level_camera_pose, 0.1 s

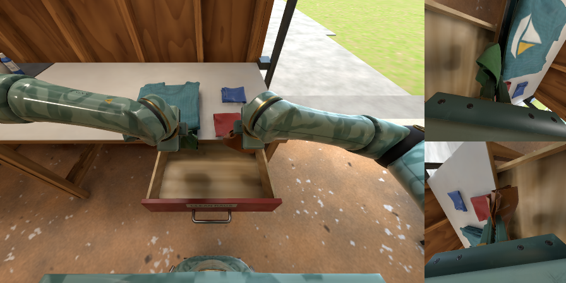R 101 354 324, -1 81 58, 0 58 -82, 5. L -108 358 319, 1 82 57, -1 -57 82, 5. Base. Head 0 52. Camera 1296, 0 78 62, 100 0 0
R525588331499581558500558418005 L473589330501582557499443582005 B500500500 E500500

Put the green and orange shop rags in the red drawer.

R525592332499581559500559419000 L473593331501581559499441581007
